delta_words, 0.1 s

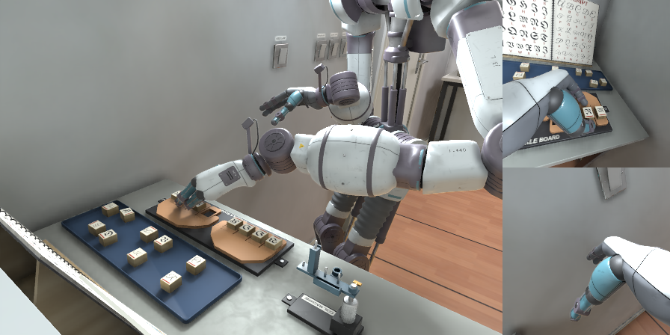R 78 329 1166, -80 58 -16, -20 0 98, 119, tips 21 -14 152, 30 130 154, 6 130 155. L -129 440 783, -57 69 44, 61 0 79, 24, tips 21 -26 153, 22 -87 154, 9 -55 87. Base. Camera 474, 2 41 91, 100 -4 0

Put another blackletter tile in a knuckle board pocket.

R right 0t500500500i500500500 L left 1 up 10 near 1 tipaway 0 close 1t500498500i499496500m500500506 B500500500
